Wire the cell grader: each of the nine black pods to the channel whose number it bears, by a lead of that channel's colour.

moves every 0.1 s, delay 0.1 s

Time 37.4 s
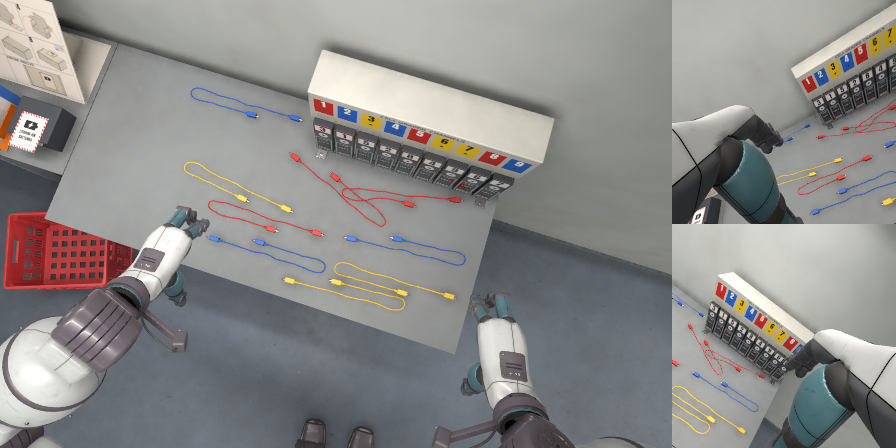C581 R549698235500600500520500598119t521486652i530630654m506630655e644678161 L427714270500600499479499402119t522514652i530370654m506370654e341721192

hold
Ri499500500m500498500
Ri497500500m500476498
Ri494500500m501446482
Ri493500499m502433454
Rm502451448
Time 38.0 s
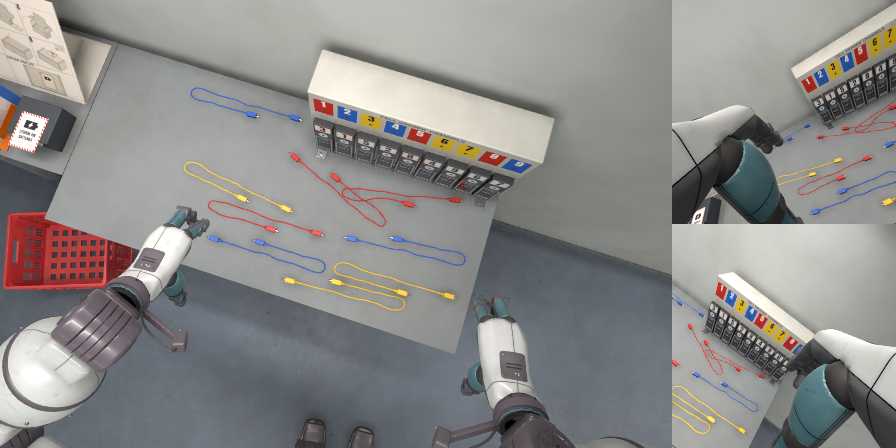C581 R549698235500600500520500598103t521486652i526629653m506590645e644678161 L427714270500600499479500402119t522514652i530370654m506370654e341721192

Rm502478462
hold
Rm501498492
Rm500500494
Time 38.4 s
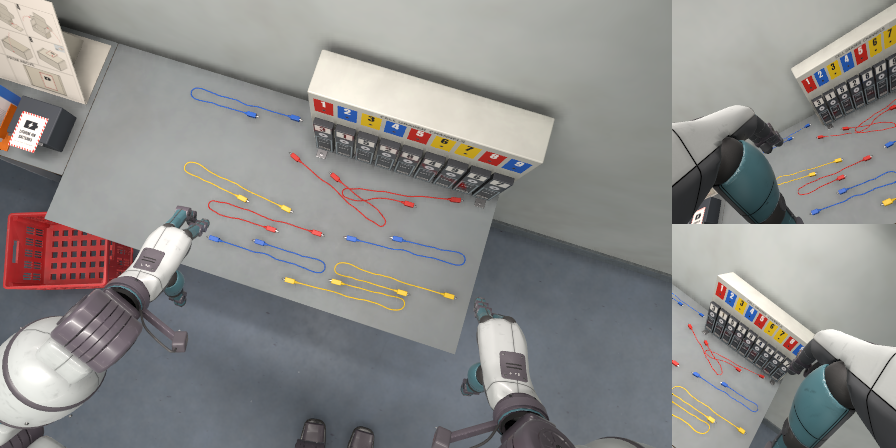C581 R549698235500600500520500598083t521486652i522625654m508554598e644678161 L427714270500600499479500402119t522514652i530370654m506370654e341721192

Rm500500496 Li499500500m500502500
Li497500500m500524498
Li494500500m500553482
Li493500499m502567454
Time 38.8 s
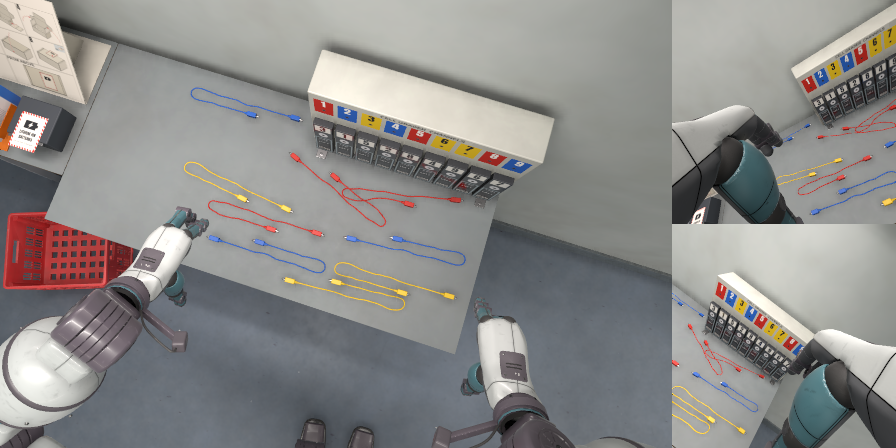C581 R549698235500600500520500598083t521486652i522625654m509554593e644678161 L427714270500600499479500402116t522514652i528370653m506384654e341721192

Lm503549448
Lm502522462
hold
Lm500502492
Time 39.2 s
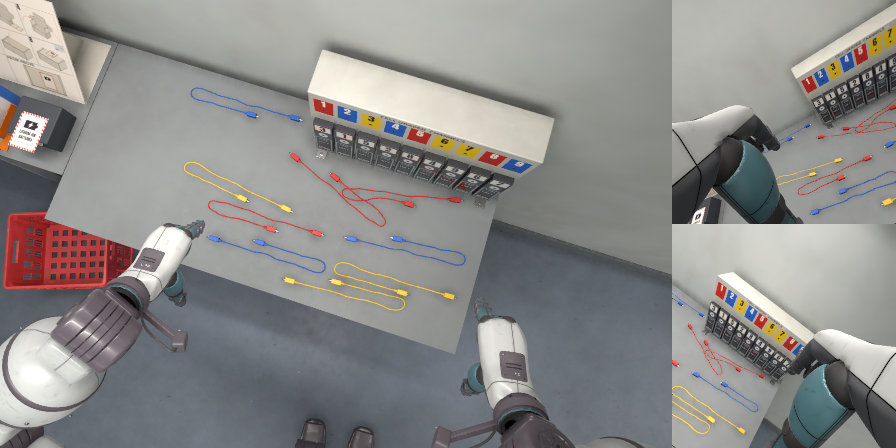C581 R549698235500600500520500598083t521486652i522625654m509554593e644678161 L427714270500600500479500402084t522514652i522374654m508445600e341721192

Lm500501494
R500501500 L500501500
hold
Re501497499 Le498495497
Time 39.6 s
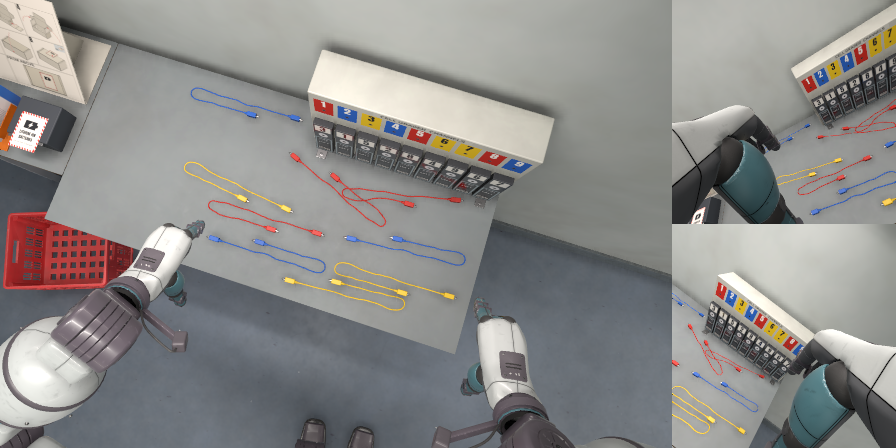C581 R549698235500600500520500598083t521486652i522625654m509554593e644678161 L427714270500600499479500402083t522514652i522374654m508446593e341722192

Re501494498 Le497492494
R500501500e502492497 L500501500e496490492
Re502492497 Le496489492
Re502490496 Le496486491
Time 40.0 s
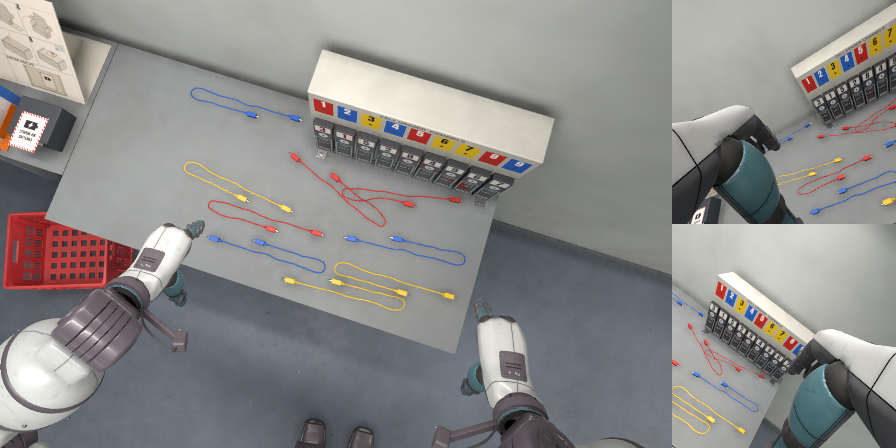C581 R549698235500600500520500598083t521486652i522625654m509554593e645676160 L427714270500600499480499402083t522514652i522374654m508446593e340719190

Re502489496 Le495484490
Re502488496 Le495483489
R500502500e502486495 L500502500e495482488
Re502484494 Le495480488
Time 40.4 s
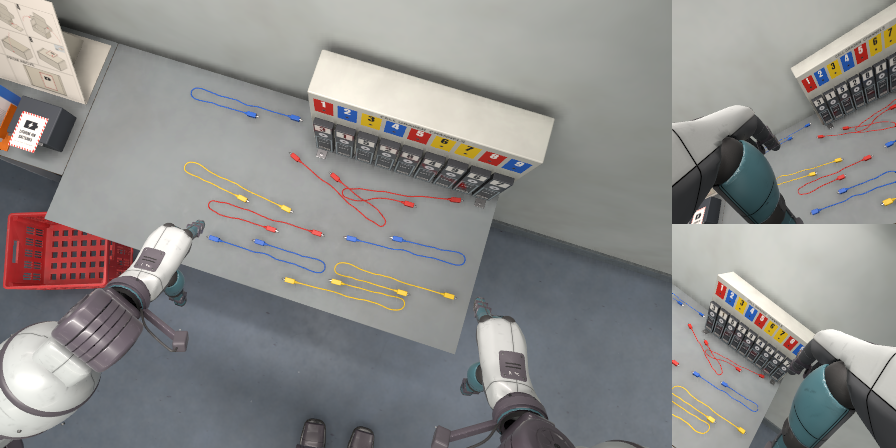C581 R549698235500600500520500598083t521486652i522625654m509554593e645671159 L427714270500600499480499402083t522514652i522374654m508446593e338712186

Re501485494 Le496480488
Re501485493 Le496479488
Re500484493 Le497480489
Re500485493 L499501500500500500500e498481490
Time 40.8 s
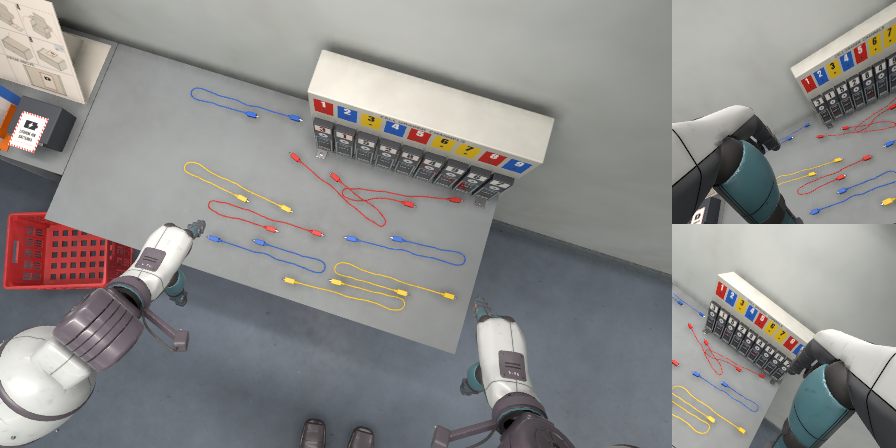C581 R549698235500600500520500598083t521486652i522625654m509554593e646664156 L427714270500600499479499402083t522514652i522374654m508446593e336704181

Re499484492 Le498481490
Re498484492 Le498481490
Re498485492 L500500500e499482491
R500500500e497484491 Le500483491
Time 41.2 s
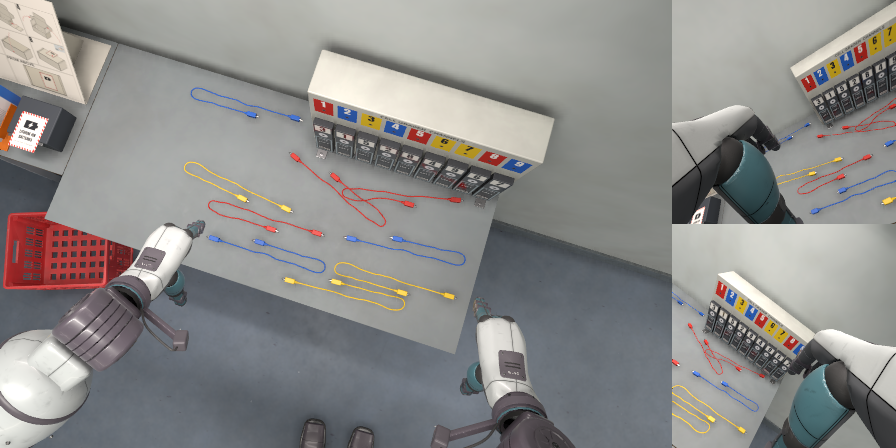C581 R549698235500600500520500598083t521486652i522625654m509554593e645658153 L427714270500600499479499402083t522514652i522374654m508446593e335696177

R500499500e496482489 L500499500e500482490
Re495481488 Le501482490
R500500499e496485490 L500500500e501487492
Re497491493 L500500500e501492495
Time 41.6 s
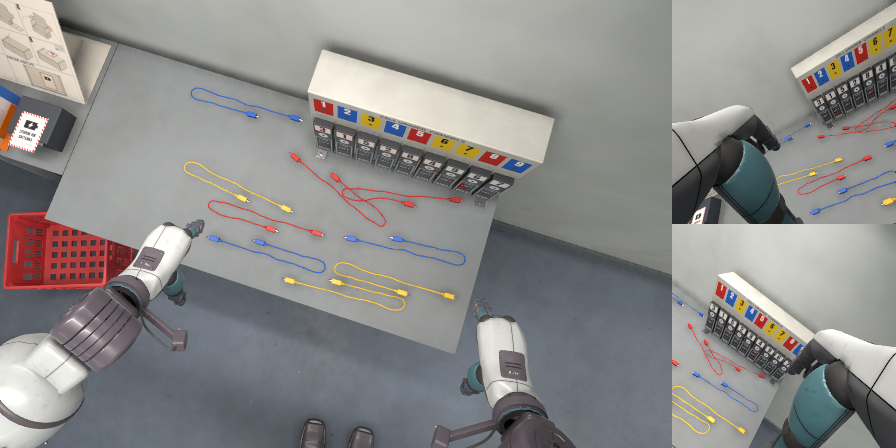C581 R549698235500600500520500598083t521486652i522625654m509554593e643650149 L427714270500600499479499402083t522514652i522374654m508446593e336688173

R501501500 L500500500e500496497
Le500497498
hold
hold
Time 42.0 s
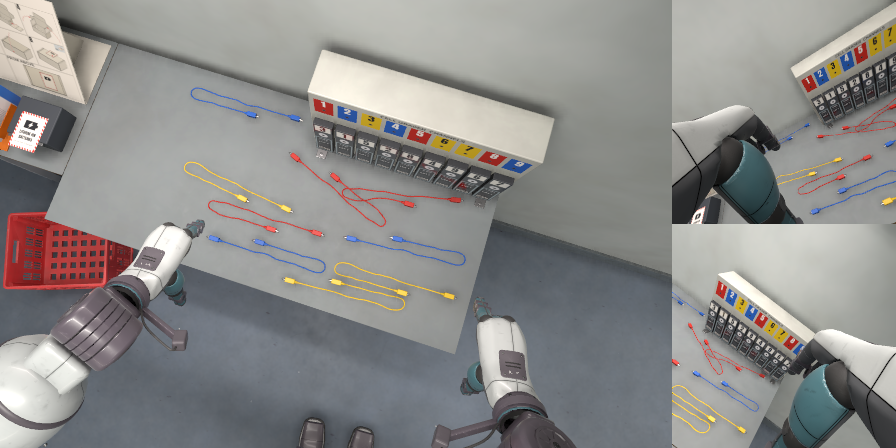C581 R549698235500600499520501598083t521486652i522625654m509554593e642647146 L427714270500600499479499402083t522514652i522374654m508446593e336686172

hold
hold
B502502498
L500499500 B505507494
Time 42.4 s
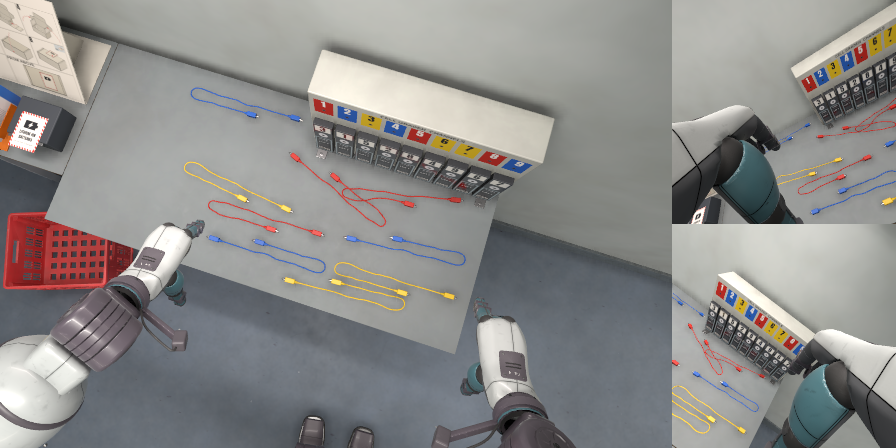C581 R549698235500600500520500598083t521486652i522625654m509554593e643647146 L427714270500600499479499402083t522514652i522374654m508446593e336686172

B510514489
B515520485
B520524481
B523528478
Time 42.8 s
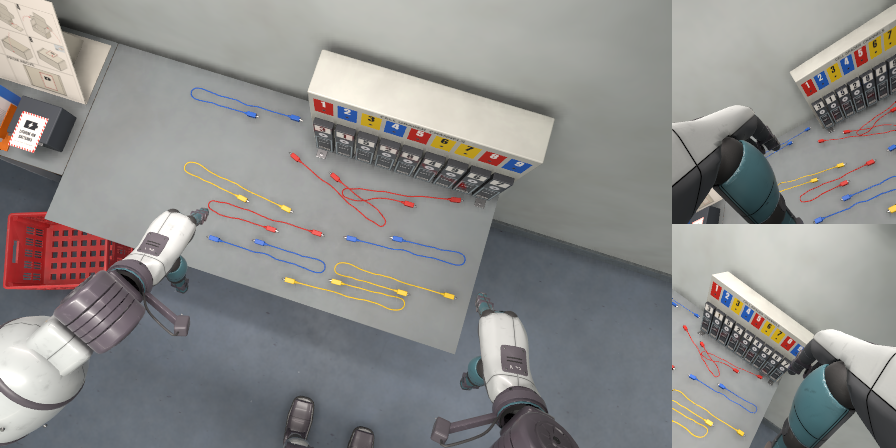C581 R549698238500600500523500597083t521486652i522625654m509554593e640647147 L428713278500600499476499403083t522514652i522374654m508446593e334686181

B526532475
B527535473
B528535472
B528535472
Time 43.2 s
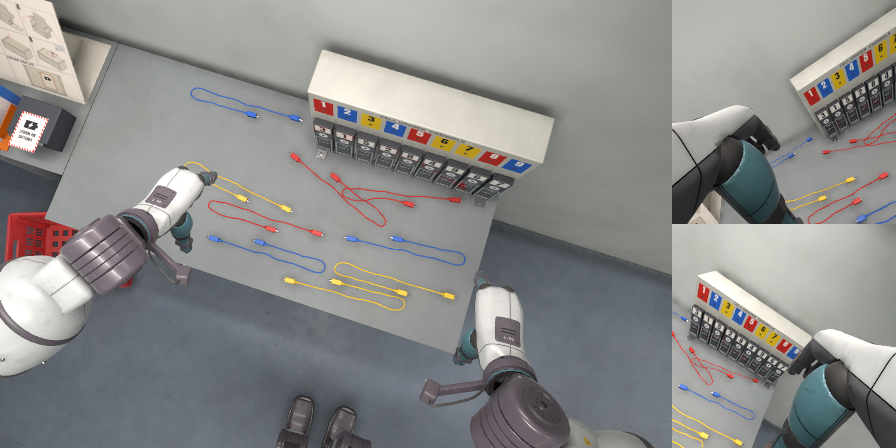C581 R548698248500600500530500595083t521486652i522625654m509554593e632647149 L431714296500600499469499405083t522514652i522374654m508446593e330686205

B528534472
B527533474
B524530476
B520525480
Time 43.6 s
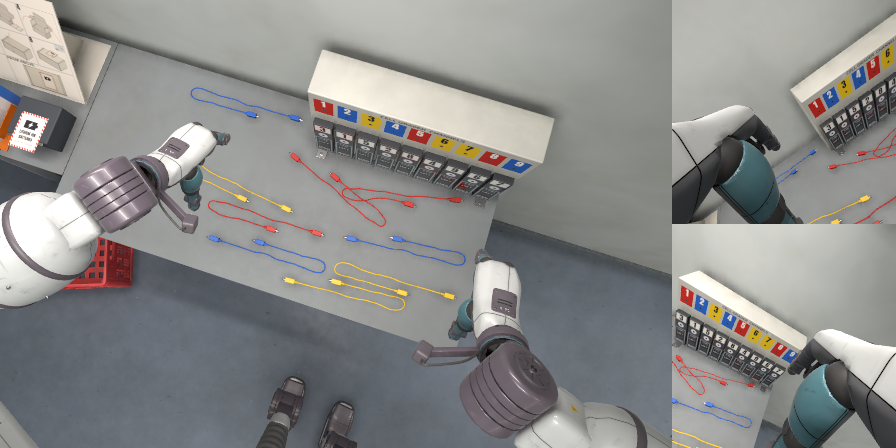C581 R548698257500600500538500593083t521486652i522625654m509554593e624647152 L435714315500600499461499408083t522514652i522374654m508446593e327686232

B516520483
B512515488
B507510492
hold
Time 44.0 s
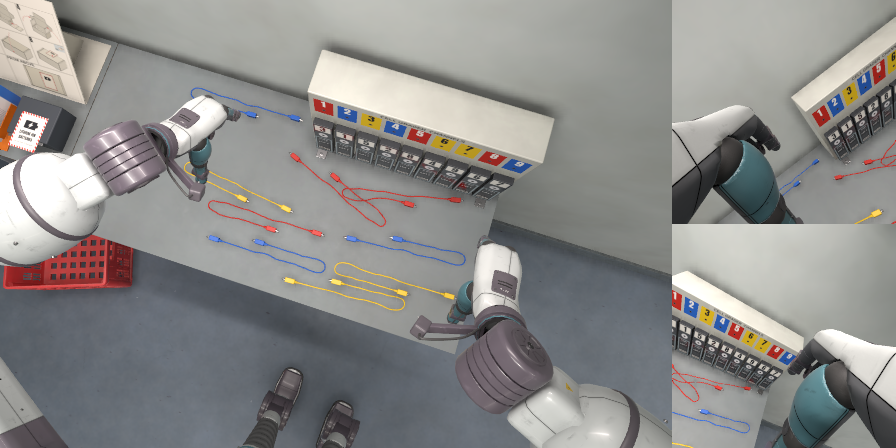C581 R548698263500600500542500591083t521486652i522625654m509554593e619647154 L438714326500600499457499410083t522514652i522374654m508446593e327686250

hold
hold
hold
hold
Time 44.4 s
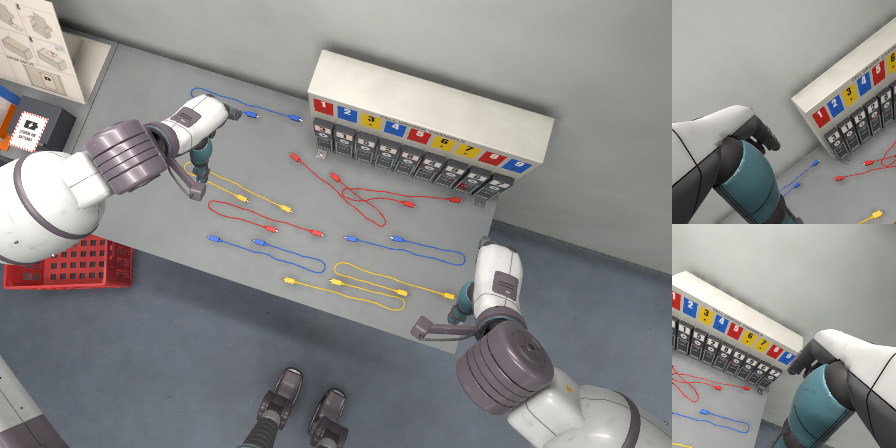C581 R549698262500600500542500591083t521486652i522625654m509554593e619647154 L439713325500600499457499410083t522514652i522374654m508446593e327686251

hold
hold
hold
hold
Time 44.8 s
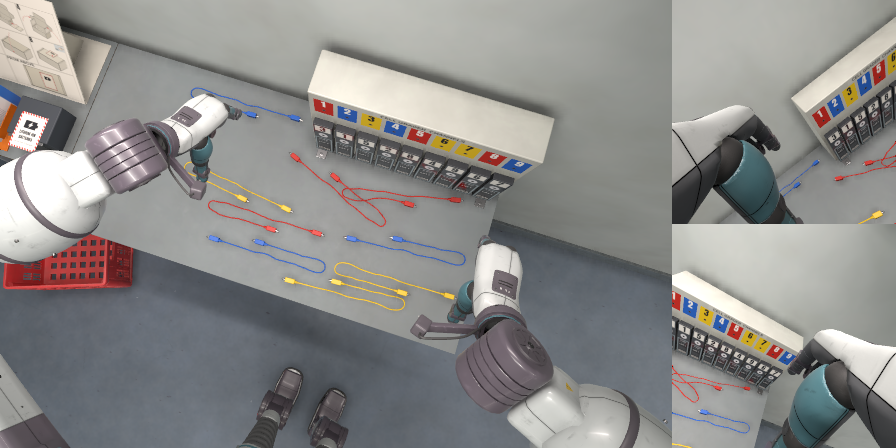C581 R549698263500600500542500591083t521486652i522625654m509554593e619647154 L439714326500600499457499410083t522514652i522374654m508446593e327686251

hold
R500501501i499499500 L499500499i499501500
R496507505500501501500t500503501i499496500 L495503494499500498500t500497501i500504501
R492515510501502501500t500507501i500493500 L490506489498499496500t500493501i500507500
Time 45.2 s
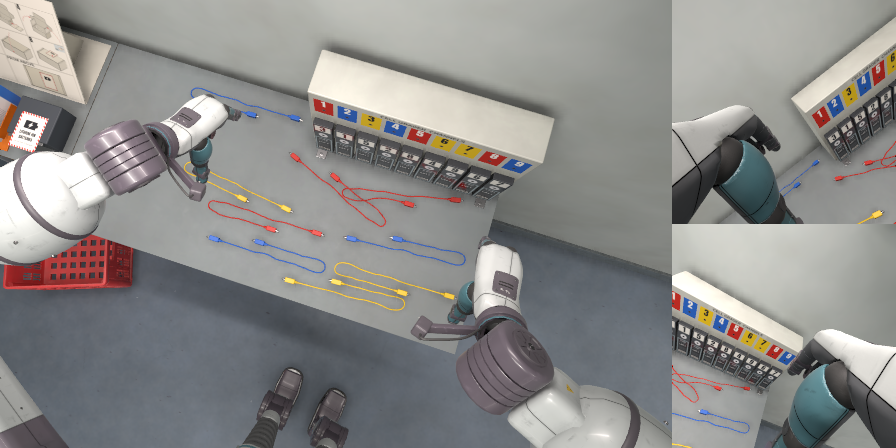C581 R549698263500600500542500591082t521486652i522623655m509554593e619647154 L438714325500600499457499410082t522514652i522377655m508446593e327686251

R488522514501503502500t500510501i500493499 L482508483496498493500t500490501i500507499
R485527517501503503500t500511501i500493499 L476511479495497491500t500489501i500507499
R482533521502505504500t500510500i500493499e493512527 L470515477494497488500t499490500i499508499
R479539524503506504500t500510500i500492500e491515532 L468519477492496485500t500490500i500509500
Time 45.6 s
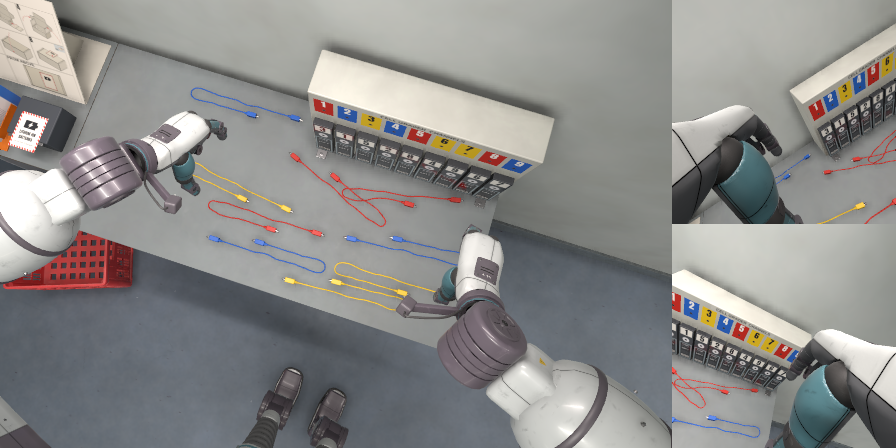C581 R543708269496600501546501589065t522498653i521613655m509554593e617651161 L431718317511599494460498408065t522502653i522387655m508446593e317683241

R478541526504507505500t500511500i500490496e490520533 L466521479492495484500t500489500i500510496
R478543527505508506500t500510499i501489491e489524533 L466525481492495483500t500490499i501510490
R479542527505509506500t500510493i502490485e488526532 L467531484492494483500t500490493i502510485
R479543526505510507500t502511487i503491485e487529531 L469538489492494484500t502490487i503509485
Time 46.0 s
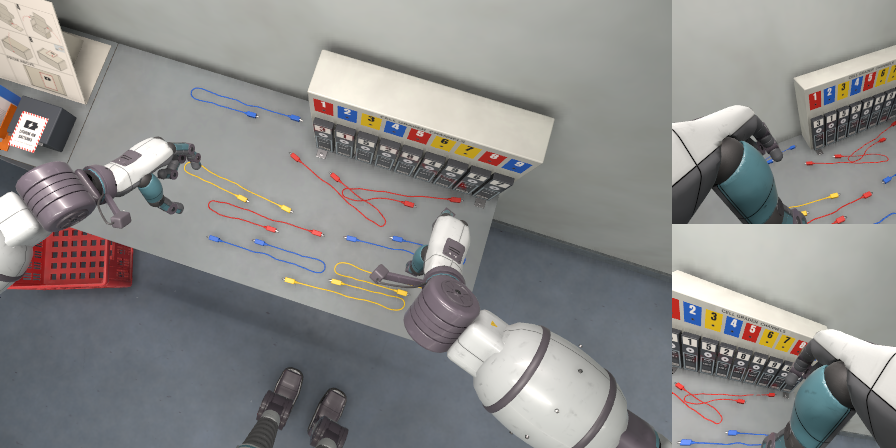C581 R534726281488599507556500583045t522511653i522599648m509554593e613659175 L418727308534593484466497406045t522489653i522401648m508446593e304673219

R479543527506510507500t502510483i502491490e486531530 L480545498493494486500t502490483i502509490
R479544527507510506500i502491495e484533529 L493548507495494488500i502509496
R479544527507510506500t500506492i501490499e482535528 L507543514496495490500t500494492i501510499
R479543528507511507500t500507497i501495500e481536526 L516533517497496493500t500492496i500505500
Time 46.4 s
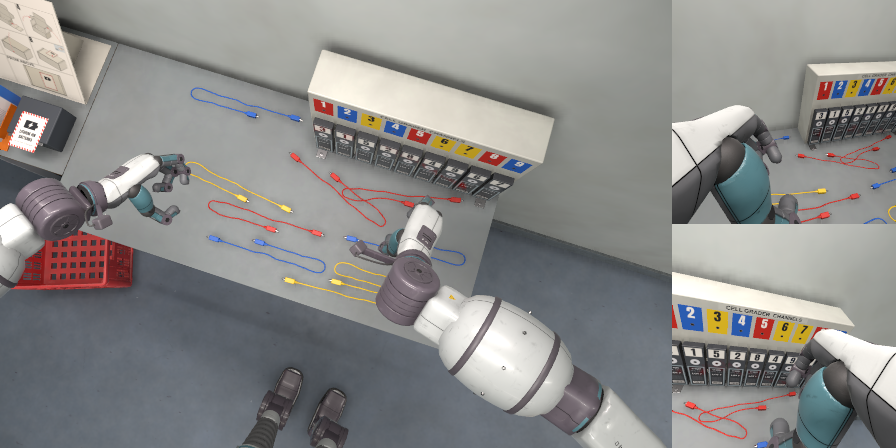C581 R524744292481597517567500574027t524523636i525587635m509554593e607671188 L412746307552583480473494404027t524477636i525413635m508446593e300669212

R479544526507511506500t500510498i500496500e479538525 L518523515t500490498i500504500
R479545525508510506500e477539524 L515515511500499499500t500492499
R479543525508510505500t500501500i500499500e476540522 L508507506t501499500i501504499
R479544524508510505500t501503498i501493497m500500498e474541521 L503503501t501495498i502511496m500500497
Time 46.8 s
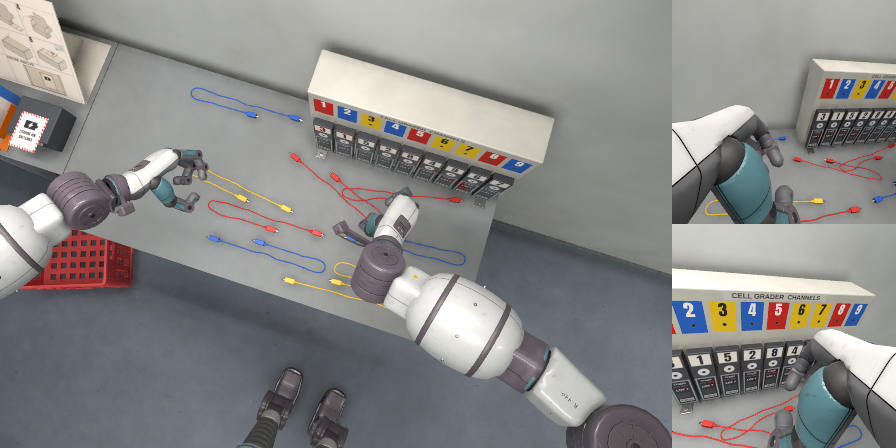C581 R515762304475592530578501563015t524533633i526582635m509554593e598687199 L419754313557580479475493403015t523467633i526418635m508446593e304676220

R479544524508510505500t500498500i500499500m500500499e472541520 Lt500501500i500499500m500499500
R479545525508510504500t500502500i500501500m500500501e469541518 Lt500498500i499497501m500500501
R480546525508509504500t500502501m500500501e467541516
R481546524508509503500e466539514
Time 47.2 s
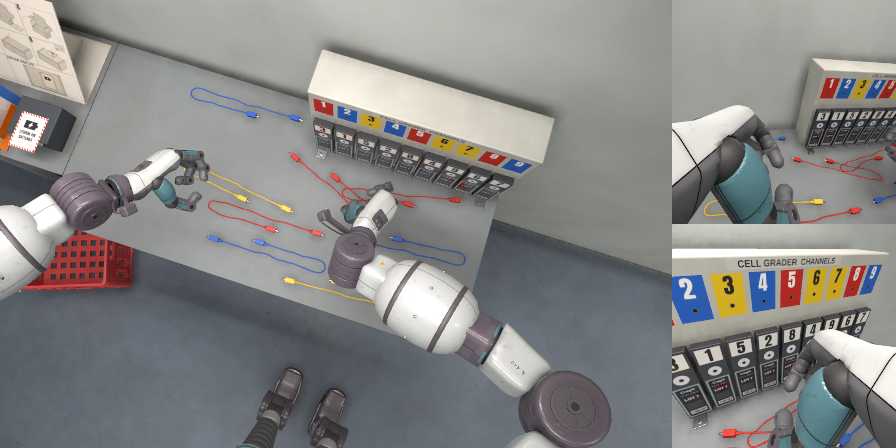C581 R506780315474587542586500551014t524533633i526581635m509554593e586704208 L420754313557580480476493403013t524466633i526419635m508446592e304676221

R483547522507508503500t500501500e465538513
R483547521506507502500e465545506
R487544517505506501500e467549499
R490540513504505501500e471547493
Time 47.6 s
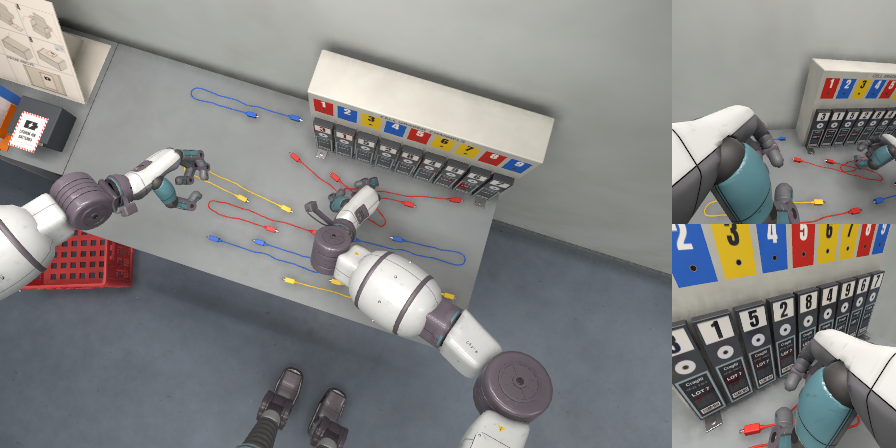C581 R498800325476582552591500542013t524534633i526582635m509554593e571721213 L420755313557580480476493403013t524465633i526419635m508446593e304676221

R495531509e478538491
R498524506
R500514502
hold
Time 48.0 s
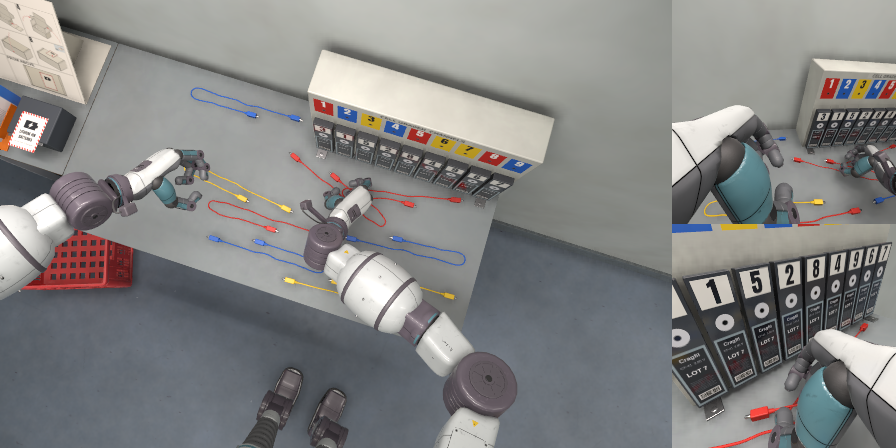C581 R496812329477580555592500539013t524534633i526582635m509554593e561736210 L420754313557580480476493403013t524465633i526419635m508446593e304676221

hold
hold
R497503506
R493505512500499500500
R489508516
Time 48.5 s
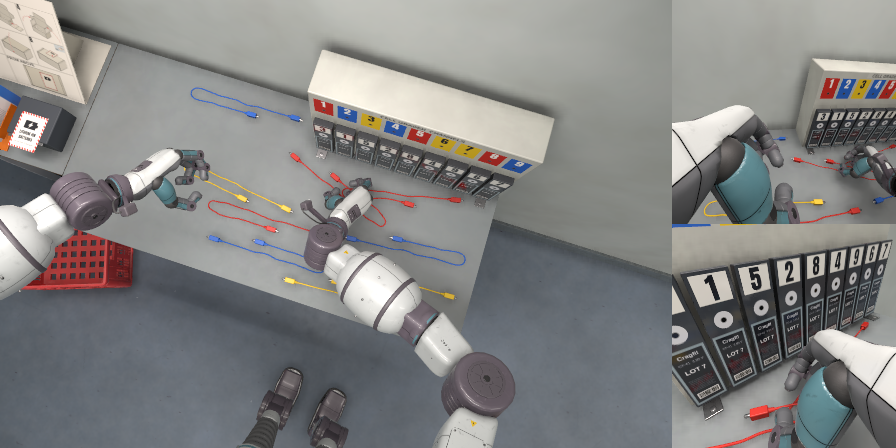C581 R495813330477580555592500539013t524534633i526582635m509554593e560737211 L420754313557580480476493403013t524465633i526419635m508446593e304676221

R489510516500499500500
R491512513
R496512509e488503504
R498510504e492502503
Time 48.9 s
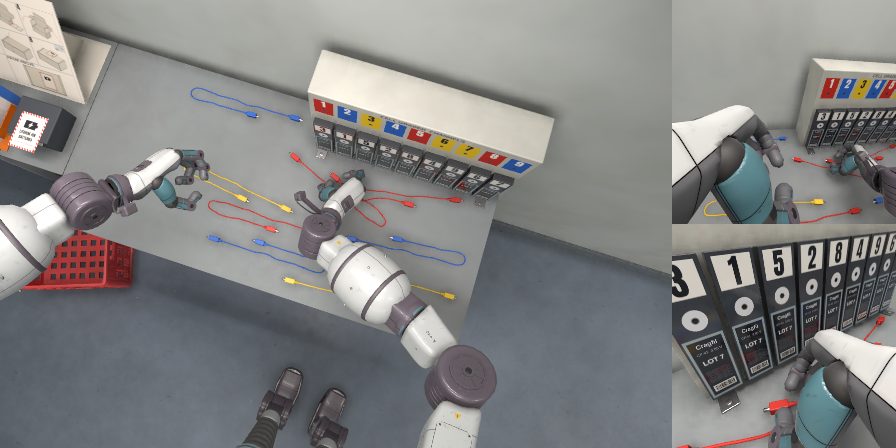C581 R491817336476580555591500540013t524534633i526582635m509554593e552739213 L420755314557580480476493403013t524465633i526419635m508446593e304676221

R500508501e496502500
R500505500
R500504500
hold
